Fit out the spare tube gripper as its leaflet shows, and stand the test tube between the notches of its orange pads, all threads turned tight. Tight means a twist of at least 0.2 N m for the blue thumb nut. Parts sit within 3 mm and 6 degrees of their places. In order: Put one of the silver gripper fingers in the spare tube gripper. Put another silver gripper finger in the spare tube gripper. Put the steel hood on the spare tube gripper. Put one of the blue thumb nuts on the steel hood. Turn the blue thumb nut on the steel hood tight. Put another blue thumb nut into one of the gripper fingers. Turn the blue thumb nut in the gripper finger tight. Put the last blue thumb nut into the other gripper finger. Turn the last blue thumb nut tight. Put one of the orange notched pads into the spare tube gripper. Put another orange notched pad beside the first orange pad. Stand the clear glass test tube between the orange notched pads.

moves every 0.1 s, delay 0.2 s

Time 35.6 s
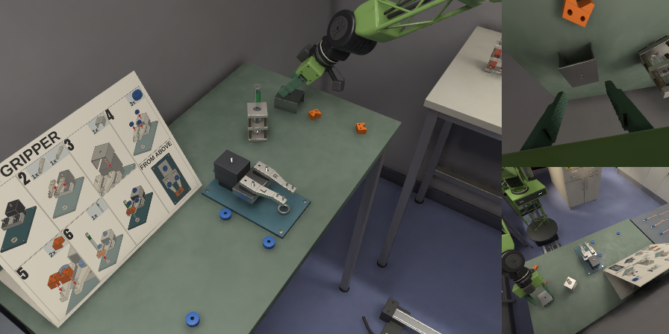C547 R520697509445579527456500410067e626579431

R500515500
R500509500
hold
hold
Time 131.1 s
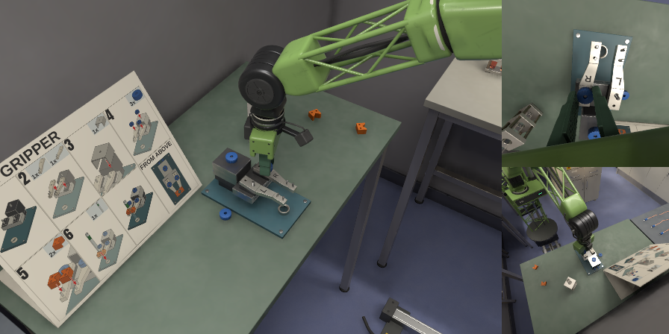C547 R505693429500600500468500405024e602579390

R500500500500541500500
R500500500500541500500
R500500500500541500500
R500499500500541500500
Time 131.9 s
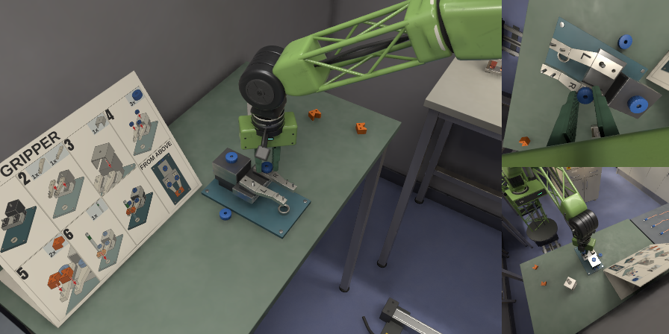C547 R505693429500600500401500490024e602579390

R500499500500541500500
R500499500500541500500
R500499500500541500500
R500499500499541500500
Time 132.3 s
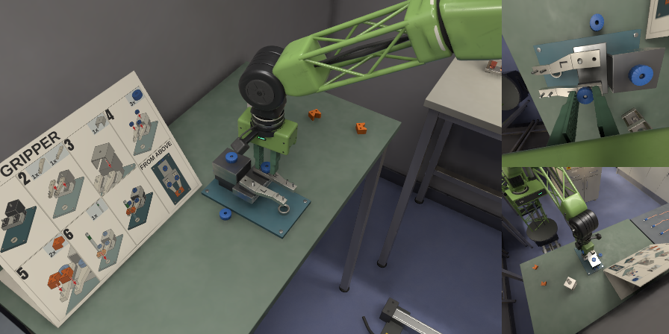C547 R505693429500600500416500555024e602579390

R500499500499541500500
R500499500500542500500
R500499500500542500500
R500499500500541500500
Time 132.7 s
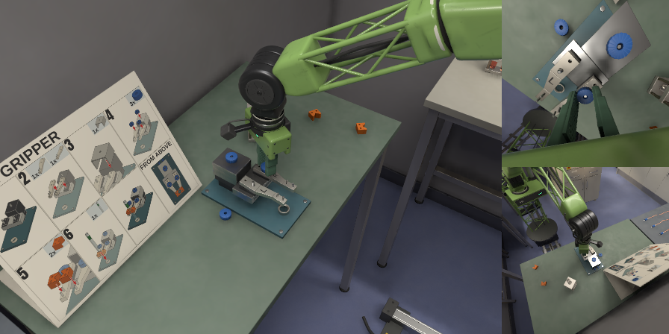C547 R505693429500600500463500593024e602579390

R500499500500536500510
R500499500500521500500
hold
hold
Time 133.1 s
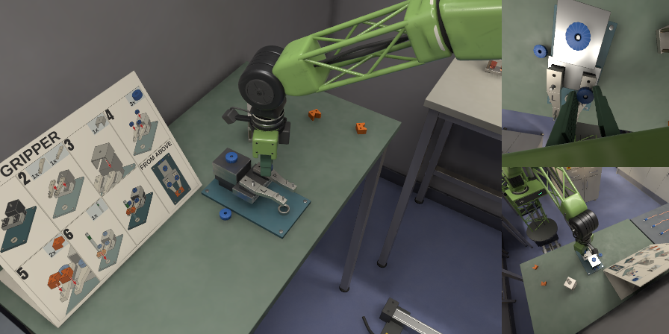C547 R505693429500600500513500599026e602579390

R500501500500497500500
R500501500500490500500
R500500500500481500500
R500500500500471500500
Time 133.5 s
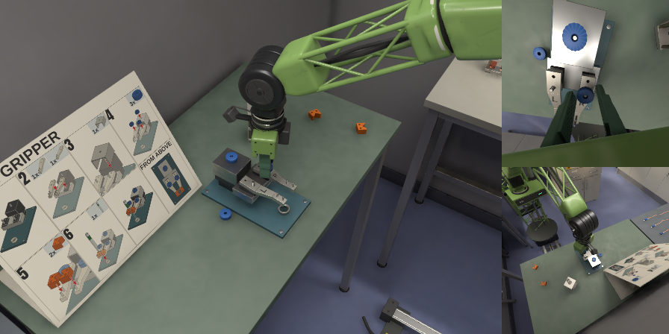C547 R505693429500600500516500599035e602579390

R500500500500463500500
R500500500500459500500
R500500500500458500500
R500500500500457500500
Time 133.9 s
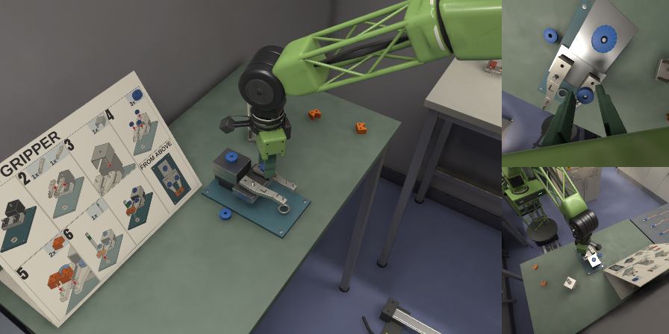C547 R505693429500600500470500595035e602579390

R500500500500457500500
R500500500500458500500
R500500500500458500500
R500500500500458500500
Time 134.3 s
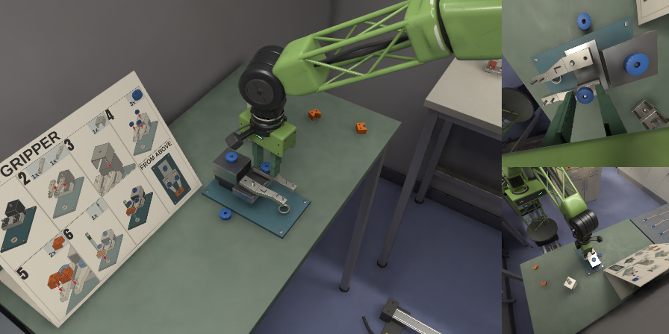C547 R505693429500600500425500566035e602579390

R500500500500457500500
R500500500500457500500
R500500500500458500500
R500500500500458500500
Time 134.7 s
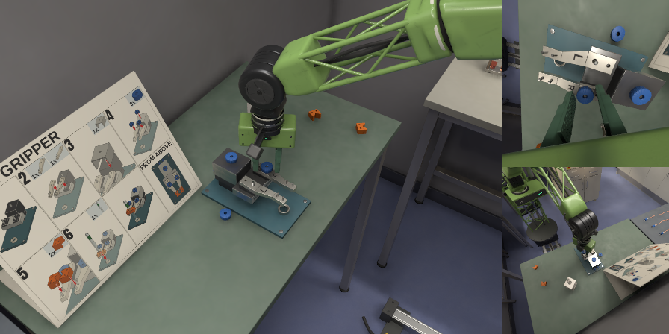C547 R505693429500600500400500509035e602579390

R500500500500458500500
R500500500500458500500
R501500500500459500500
R500500500500459500500
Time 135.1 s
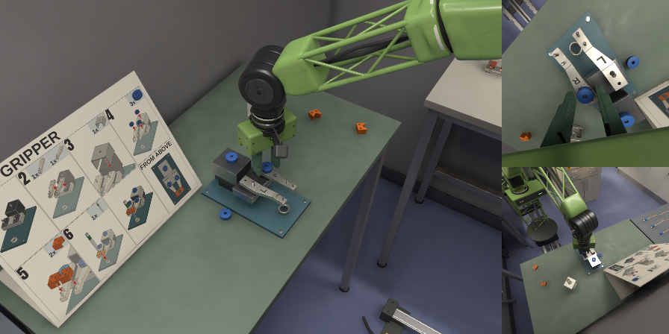C547 R505693429500600500418500442035e602579390

R500500500500458500500
R500500500500457500500
R500500500501458500500
R500500500501458500500
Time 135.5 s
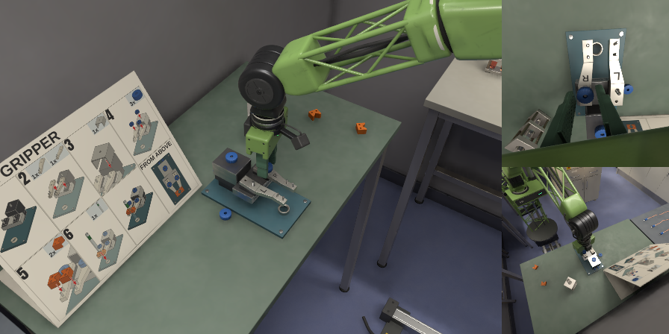C547 R505693429500600500459499409035e602579390

R500500499500458500500
R500500500500457500500
R500500500500457500500
R500500500500458500500
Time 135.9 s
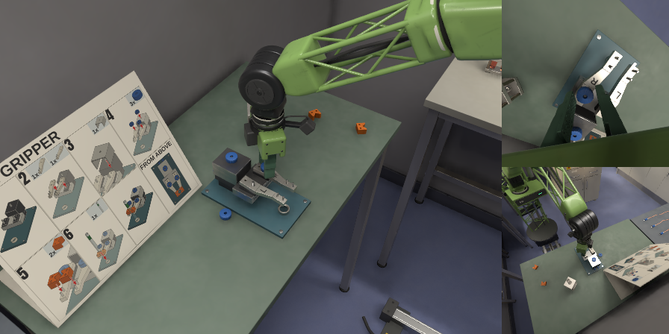C547 R505693429500600500528500404035e602579390

R500500500500458500500
R500500500500458500500
R500500500500461500500
R500500500500475500500
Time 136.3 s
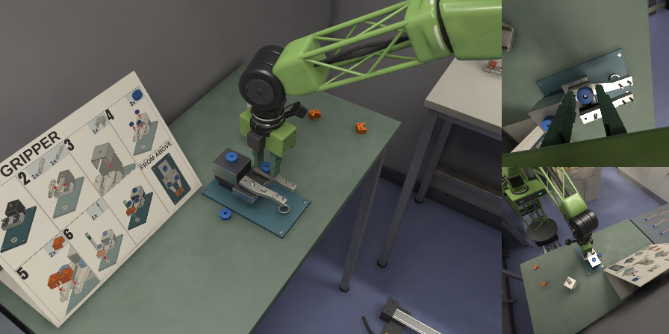C547 R505693429500600500579500439035e602579390

R500500500500490500500
hold
R500500500500500500466
hold
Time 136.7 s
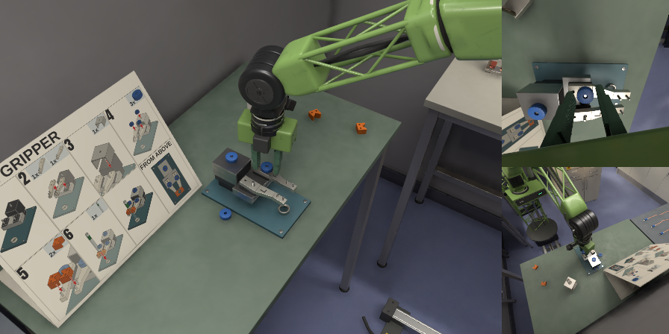C547 R505693429500600500594500466035e602579390

hold
hold
hold
hold
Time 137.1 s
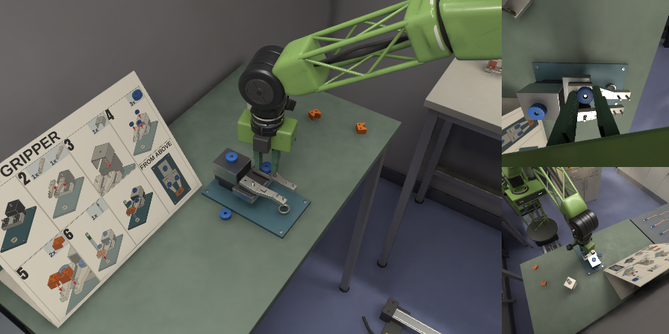C547 R505693429500600500594500466025e602579390

R500500500500508500500
R500500500500518500500
R500500500500529500500
R500500500500537500500
R500500500500541500500
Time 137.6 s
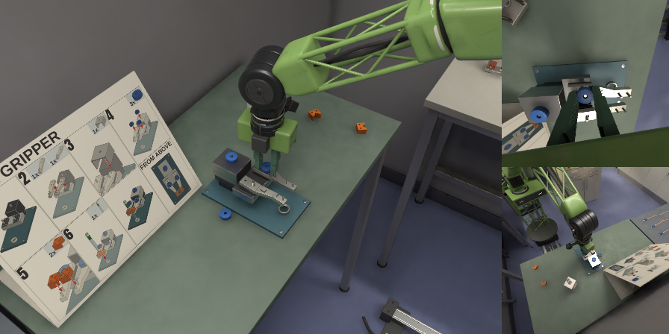C547 R505693429500600500589500455025e602579390

R500500500500542500500
R500500500500542500500
R500500500500542500500
R500500500500542500500
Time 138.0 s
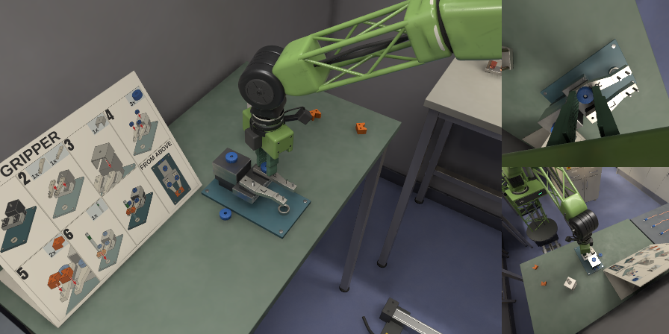C547 R505693429500600500556500417025e602579390

R500500500500542500500
R500500500500542500500
R500500500500542500500
R500500500500542500500
